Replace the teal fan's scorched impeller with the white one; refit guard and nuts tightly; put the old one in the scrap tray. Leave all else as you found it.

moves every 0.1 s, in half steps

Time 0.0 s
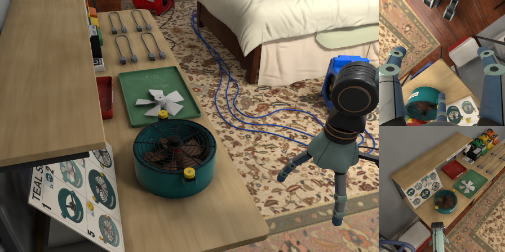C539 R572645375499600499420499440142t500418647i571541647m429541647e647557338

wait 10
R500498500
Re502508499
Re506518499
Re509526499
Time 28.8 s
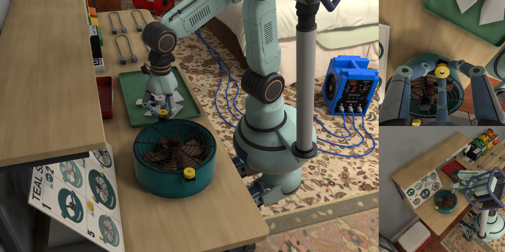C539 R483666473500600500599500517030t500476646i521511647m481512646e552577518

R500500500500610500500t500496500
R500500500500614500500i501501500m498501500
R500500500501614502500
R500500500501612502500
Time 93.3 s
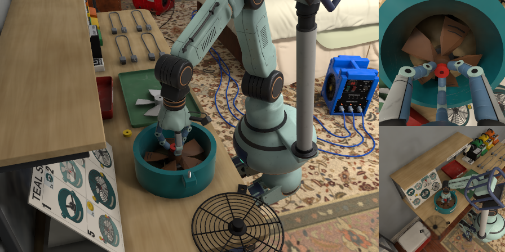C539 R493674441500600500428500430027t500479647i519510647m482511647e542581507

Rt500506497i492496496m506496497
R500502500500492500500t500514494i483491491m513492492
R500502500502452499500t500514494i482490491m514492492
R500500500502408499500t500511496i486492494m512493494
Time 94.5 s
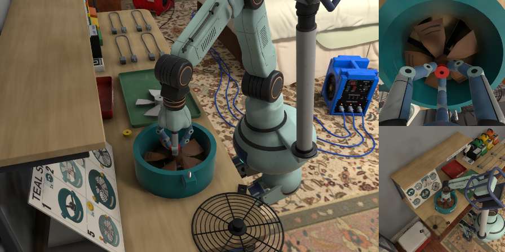C539 R493674441500600500593500463024t500481647i518510647m484510646e542581507

R500498500502382499500
R500496500500384500500m510494495
R500496500500382500500
R500496500500392500500
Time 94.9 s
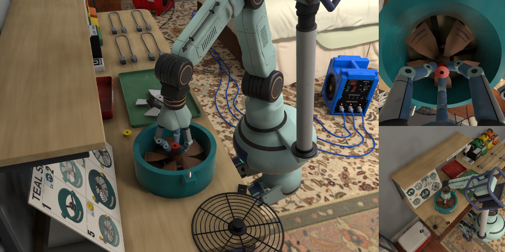C539 R493673441500600500589500546024t500481647i518510647m483510646e542581507

R500498500500432500500
R500498500500474500500
Rt500508496i490493495m508495496
Rt500507497i492494496m506496497
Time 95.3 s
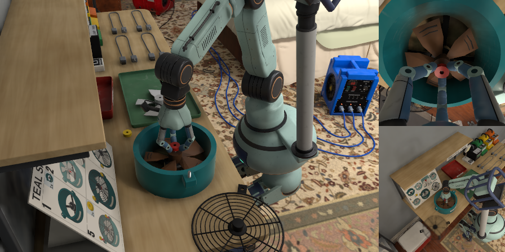C539 R493673441500600500577500563024t500480647i518510647m483510646e543581507

R500498500
R500484500m507496497
R501466502500502500500
R503444510500508500500
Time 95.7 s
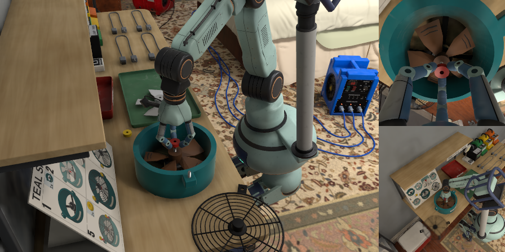C539 R493668441500600500578500562024t500480646i518510647m483510646e543581508

R510432524500516500500
R522442561500530500500
R535462595500544500500t500508497i491493496m508495496
R543480616500556500500t500509497i490493495m509494496
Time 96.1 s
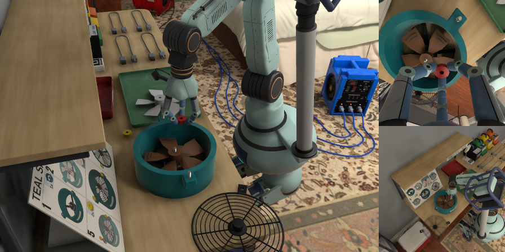C539 R499657456499600499592501540024t500480647i518510647m483510646e553577520

R545494620502562499500t500509496i489492494m510494495
R546502621502568499500
R547508619502568499500
R542532610502566499500
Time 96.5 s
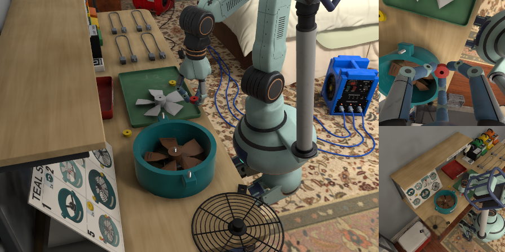C539 R509658482499600499600501492024t500480646i518509646m483510646e572576536

R535562595502564499500
R524594565502562499500
R513612530502552499500
R504614511502536499500
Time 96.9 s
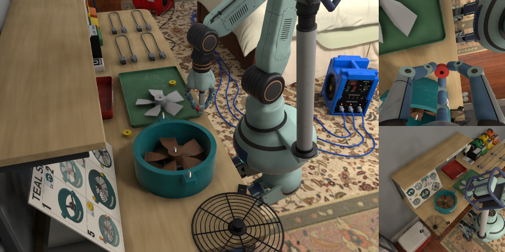C539 R513679494500600499587499452024t500480646i518509646m483510646e581577534

R502598503502520499500
R500570500
R500546500t500507497i491494496m507495497
R500522500t500502499i497498499m502498499
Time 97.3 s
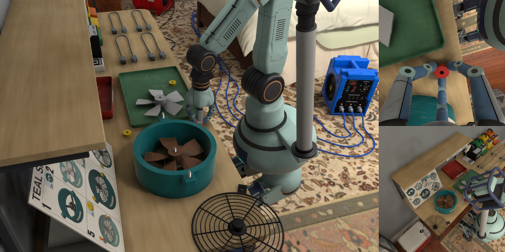C539 R513693494501600500585499447024t500480647i518509647m483510646e572576529

Rt500499500i501501500m499501500
Rt500497500i503502500m497502500
Rt500495500i504502500m496503500
Rt500490500i508505500m491505500
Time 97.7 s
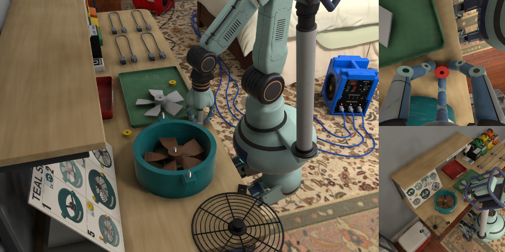C539 R513693494501600500585499447032t500476647i521511647m480512646e571576528

Rt500492500i506504500m493504500
Rm495502500
Rt500499500
hold
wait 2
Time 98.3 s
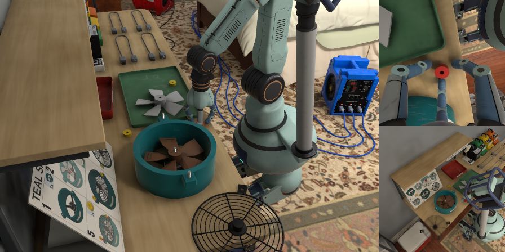C539 R513693494501600500585499447045t500469647i527515647m474515646e571576528

R500472500500502500500t500494500i505503500m495503500
R500440500500504500500
R501412502500518500500i504503500
R498396497500536500500
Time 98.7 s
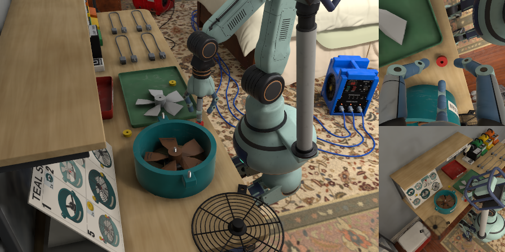C539 R513678494500600500579500439056t500464647i531518647m469518646e579576533

R492390479500550500500
R484394458500560500500
R473422430502566499500
R463448406502570499500
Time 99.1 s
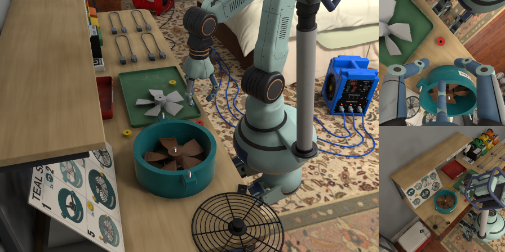C539 R509658483500600500544500410056t500464647i531518647m469518646e577577537

R456476391500570500500
R456492387498568501500
R457500384498564501500
R457506384498558501500
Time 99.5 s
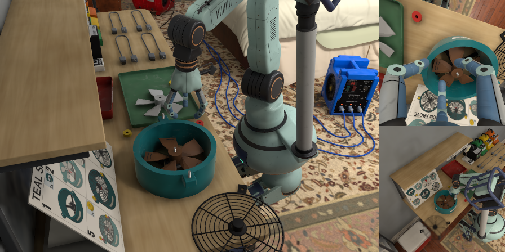C539 R500656459500600501498501400057t500463647i531518647m469518646e557576525

R460520393498546501500
R465534405498534501500
R477544437497518499500
R490548467
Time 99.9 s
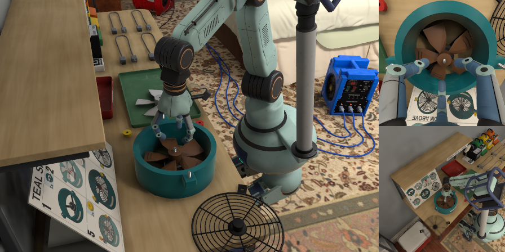C539 R494662443500600502477502403057t500464647i531518647m469518646e545580510

R497532488
hold
hold
hold
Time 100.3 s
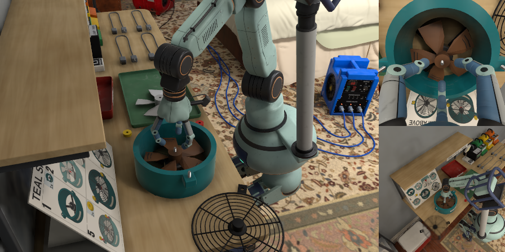C539 R493666441500600500477501403057t500463647i531518647m469518646e544581508

R496516498498506501500
R496534498498510501500t500505500i496498500m503498500
R498546497500512500500t500507498i491495497m508495498
R499546498500510500500t500504500i497498500m503498500
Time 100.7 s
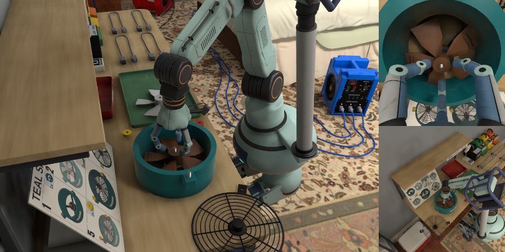C539 R493674441500600500470500405046t500469646i526515646m473515645e542581506

R499538498498506501500t500509498i489494497m510494497
R500528500t500502501i498499501m502499501
Rt500503501i498498501m502499501
R500504500t500499501i501500501m498501502
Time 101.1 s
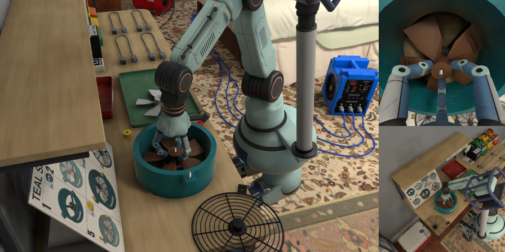C539 R493678441500600499468499405039t500471647i524514646m476514646e541582505

Rt500510496i488493495m511494495
Rt500520491i476486487m524487487
Rt500526487i470483480m529483481
Rt500524488i471483481m527485483
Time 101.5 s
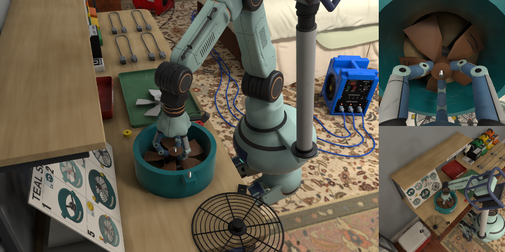C539 R493679441500600499468499405033t500474645i521512645m479511644e541582505

hold
Rt500523489
Rm527486484
hold
R500496500
R500478500
R500454500
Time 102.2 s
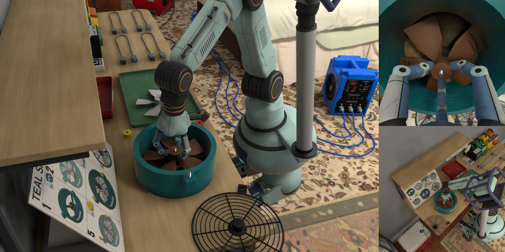C539 R493678441500600499468499405033t500474645i521513645m479511644e542582506

R498426501
R496408505500502500500
R490406529
R483418561
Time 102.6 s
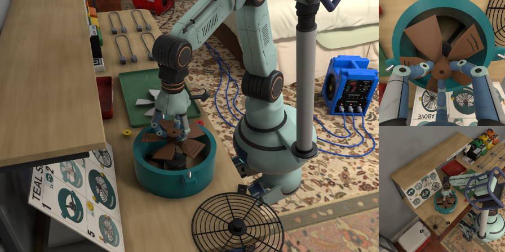C539 R492659443500600499468499405033t500474645i521513645m479511644e545580511

R473450592i472482481
R467480610
R466498615500502500500
R465500618503504501500
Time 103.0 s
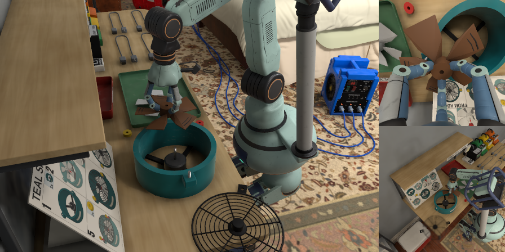C539 R486652462500600498468498405033t500474645i521512645m480511644e553577519

R465500621503504501500
R465502621502504499500
R464502619503504501500
R462502620503506501500
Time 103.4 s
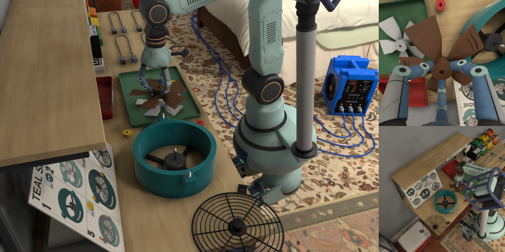C539 R479652488500600498465498406033t500474645i521512645m480511644e559576520

R465500621503506501500
R464500619503506501500
R463502622503506501500
R464502619504504500500
